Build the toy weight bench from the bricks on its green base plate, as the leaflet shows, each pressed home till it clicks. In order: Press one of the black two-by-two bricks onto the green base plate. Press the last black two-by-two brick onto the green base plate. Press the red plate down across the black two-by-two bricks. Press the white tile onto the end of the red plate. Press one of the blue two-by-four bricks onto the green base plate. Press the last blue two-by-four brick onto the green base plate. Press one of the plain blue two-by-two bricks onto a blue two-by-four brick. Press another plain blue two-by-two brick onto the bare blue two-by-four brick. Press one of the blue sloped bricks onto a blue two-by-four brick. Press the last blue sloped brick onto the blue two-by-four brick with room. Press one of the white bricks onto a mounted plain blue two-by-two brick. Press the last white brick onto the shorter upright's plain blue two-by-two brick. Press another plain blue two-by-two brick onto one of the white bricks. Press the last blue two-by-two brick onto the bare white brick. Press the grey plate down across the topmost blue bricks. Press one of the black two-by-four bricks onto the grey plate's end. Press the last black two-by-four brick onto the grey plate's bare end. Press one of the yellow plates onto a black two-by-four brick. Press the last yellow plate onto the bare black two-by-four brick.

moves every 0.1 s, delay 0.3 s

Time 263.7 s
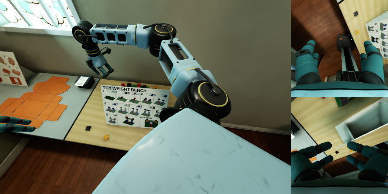C554 R439596355501600500581499441031t518477609i519523609m481524609r481477609e516544345 L397576263500600500562500578112t519566631i519434631m481434631r481566631e394532187 E448554

R480533444500513501500
R484539446500513501500
R488545449499513501500
R491549451499513501500
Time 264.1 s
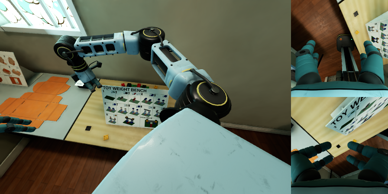C554 R429603334501600500571500429032t518476609i519524609m481524609r481476609e507546342 L397576263500600500562500578112t519566631i519434631m481434631r481566631e394532187 E448554

R494552454499514501500
R497554456500514501500
R500556458500514501500
R502557459500513501500e482526483
